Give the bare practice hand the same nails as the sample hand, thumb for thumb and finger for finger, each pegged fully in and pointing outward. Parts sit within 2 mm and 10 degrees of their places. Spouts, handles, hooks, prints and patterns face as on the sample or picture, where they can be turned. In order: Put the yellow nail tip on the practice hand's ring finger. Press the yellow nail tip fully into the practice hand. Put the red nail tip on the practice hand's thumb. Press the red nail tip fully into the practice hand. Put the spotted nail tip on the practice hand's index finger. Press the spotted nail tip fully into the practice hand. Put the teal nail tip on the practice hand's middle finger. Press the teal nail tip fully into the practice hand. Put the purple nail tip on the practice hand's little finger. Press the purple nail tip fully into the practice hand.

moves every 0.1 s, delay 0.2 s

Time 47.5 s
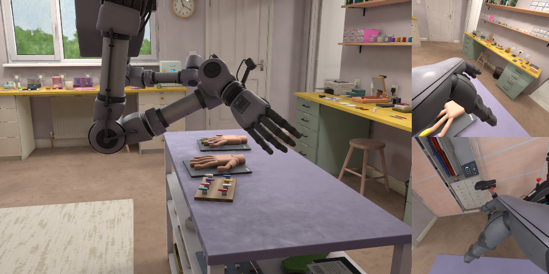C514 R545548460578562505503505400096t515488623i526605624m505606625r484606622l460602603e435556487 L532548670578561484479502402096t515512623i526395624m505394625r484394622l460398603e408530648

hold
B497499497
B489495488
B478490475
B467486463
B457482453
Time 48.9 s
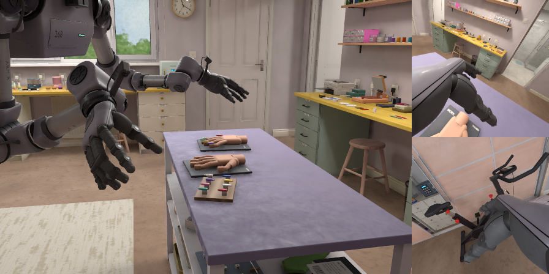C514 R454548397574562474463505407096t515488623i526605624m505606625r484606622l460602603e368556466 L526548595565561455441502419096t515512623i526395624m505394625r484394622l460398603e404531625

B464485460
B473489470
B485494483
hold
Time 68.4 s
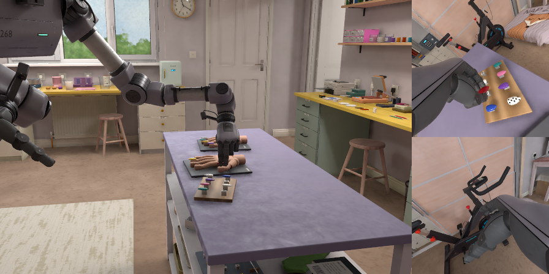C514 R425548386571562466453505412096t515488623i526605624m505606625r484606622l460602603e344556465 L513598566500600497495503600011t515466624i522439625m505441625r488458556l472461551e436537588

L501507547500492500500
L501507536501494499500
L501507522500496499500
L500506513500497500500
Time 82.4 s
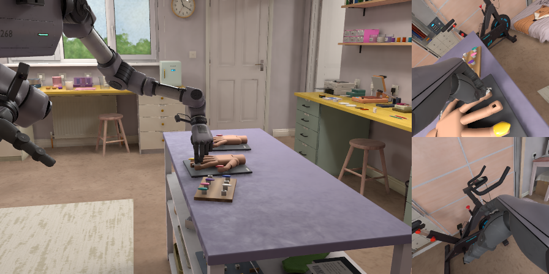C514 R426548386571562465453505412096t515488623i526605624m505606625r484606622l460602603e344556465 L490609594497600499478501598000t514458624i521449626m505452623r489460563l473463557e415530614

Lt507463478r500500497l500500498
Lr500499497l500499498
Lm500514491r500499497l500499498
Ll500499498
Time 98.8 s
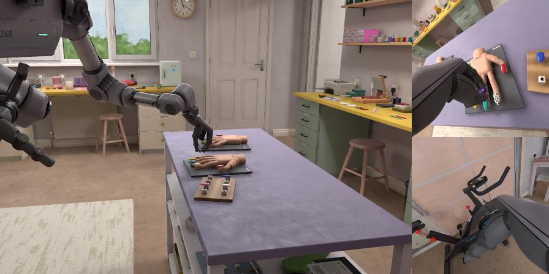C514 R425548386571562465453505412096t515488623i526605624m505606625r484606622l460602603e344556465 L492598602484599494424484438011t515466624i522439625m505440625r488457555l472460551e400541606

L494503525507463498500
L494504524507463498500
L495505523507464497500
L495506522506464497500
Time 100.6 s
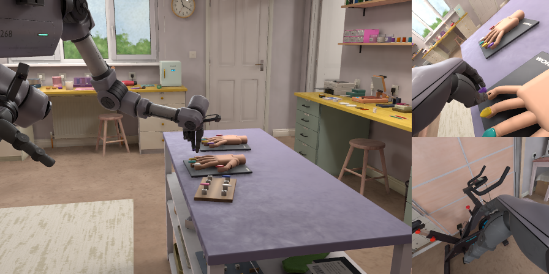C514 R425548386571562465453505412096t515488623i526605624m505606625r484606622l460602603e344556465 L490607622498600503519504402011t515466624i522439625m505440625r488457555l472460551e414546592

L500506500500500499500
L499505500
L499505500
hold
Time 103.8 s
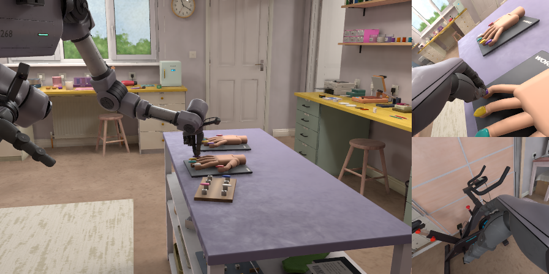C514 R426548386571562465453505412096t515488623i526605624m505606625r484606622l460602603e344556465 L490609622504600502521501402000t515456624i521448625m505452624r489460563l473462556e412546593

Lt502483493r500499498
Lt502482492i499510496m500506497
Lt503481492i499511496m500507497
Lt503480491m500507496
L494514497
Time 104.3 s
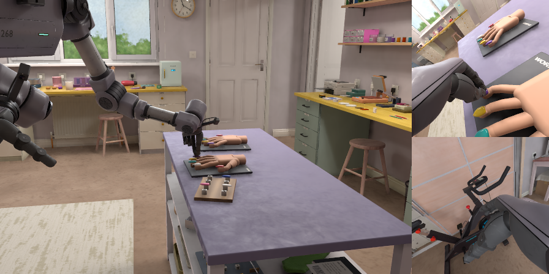C514 R426548387571562465453505412096t515488623i526605624m505606625r484606622l460602603e344556465 L490609622506600503521501402000t515456624i521448625m505453623r488459560l473461554e411546593

L497506498t502490495i500502498m500498499r500500501l500500501
L499496499499500500500t500511500i501487500m500485501r500501504l500501503
L498483498501500497500t500526501i502479500m500473502r500501506l500501505
L497470498505500493500t500528502i502483501m500479502
L491462495508500489500t500519501i501485500m500484501
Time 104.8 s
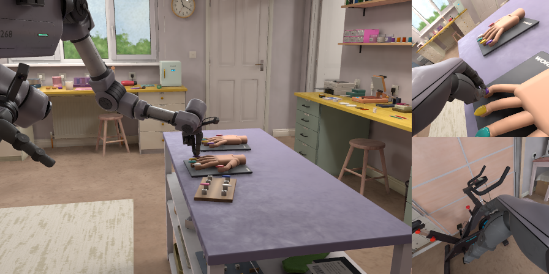C514 R425548386571562465453505412096t515488623i526605624m505606625r484606622l460602603e344556465 L489606621507600502521501402010t515464623i522438625m505439624r489460563l473462557e410546595

L484459490509500485500
L478460487510500484500
L476462485511500483500t500501500
L476469484511500483500
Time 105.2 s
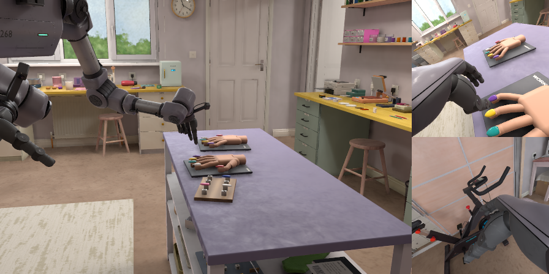C514 R425548386571562465453505412096t515488623i526605624m505606625r484606622l460602603e344556465 L483587618529594517522511403045t515483624i523423625m505424625r489460566l473462559e397544602

L477475486510500483500
L482484489509500485500
L489490493508500488500
L495496496505500493500
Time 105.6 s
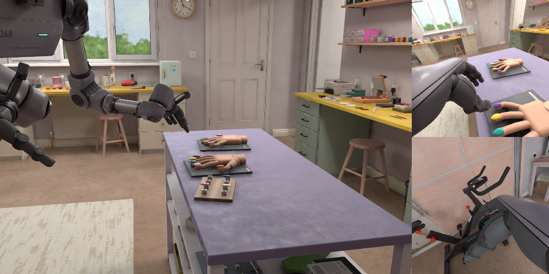C514 R425548386571562465453505412096t515488623i526605624m505606625r484606622l460602603e344556465 L476578613547583529525519405045t515483625i523423625m505423625r489460566l473462559e383546599

L498499499
hold
L500500500
hold
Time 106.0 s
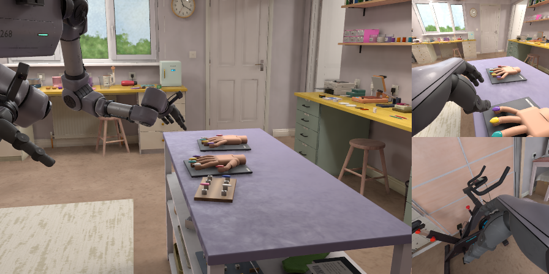C514 R425548386571562465453505412096t515488623i526605624m505606625r484606622l460602603e344556465 L475576612552579533526521406045t515483625i523423625m505423625r489460566l473462559e379546597

hold
hold
hold
hold
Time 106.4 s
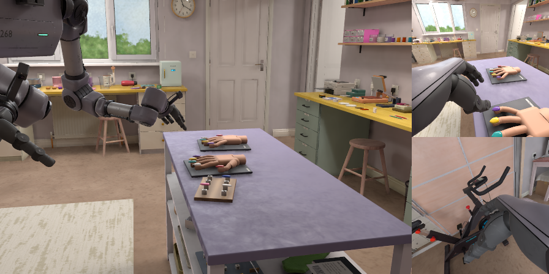C514 R425548386571562465453505412096t515488623i526605624m505606625r484606622l460602603e344556465 L475576612552579533526521406045t515483625i523423625m505423625r489460566l473462559e380546597

hold
hold
hold
hold
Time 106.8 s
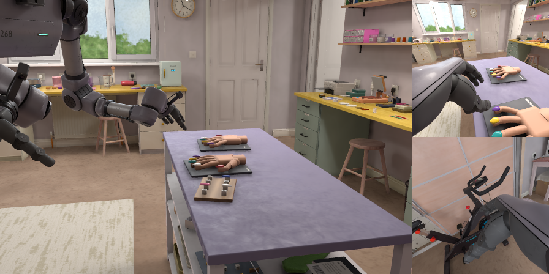C514 R425548386571562465453505412096t515488623i526605624m505606625r484606622l460602603e344556465 L475576612552579533526521406045t515483625i523423625m505423625r489460566l473462559e380546597

done
